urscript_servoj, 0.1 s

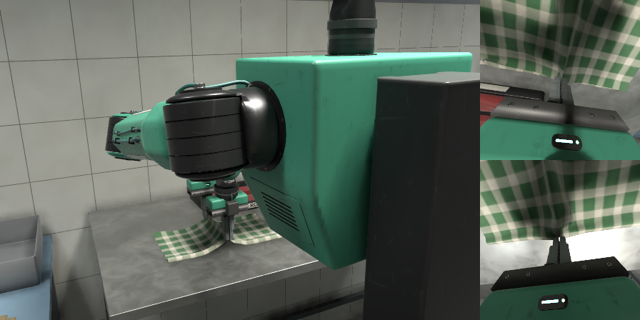R joints 67 19 -91 98 68 -85 84, 506 -1 48, -1 0 -100, -7 -100 0, 2. L joints 80 4 -106 58 90 -71 -129, 684 -16 47, 0 0 -100, 7 100 0, 3. Torso joints 749. Base. Camera -440 480 567, 84 -47 -27, -49 -87 -3
servoj([1.1745, 0.3282, -1.5951, 1.7088, 1.1795, -1.4760, 1.4696]) # right
rq_move(251) # right
servoj([1.4016, 0.0696, -1.8433, 1.0048, 1.5787, -1.2409, -2.2539]) # left
rq_move(249) # left
set_torso([0.749])
set_base([0.000, 0.000, 0.0000])

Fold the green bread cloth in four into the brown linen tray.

servoj([1.1616, 0.3246, -1.6017, 1.6951, 1.1668, -1.4639, 1.4643]) # right
rq_move(246) # right
servoj([1.3872, 0.0633, -1.8446, 0.9901, 1.5716, -1.2326, -2.2592]) # left
rq_move(244) # left
set_base([0.000, 0.000, 0.0002])
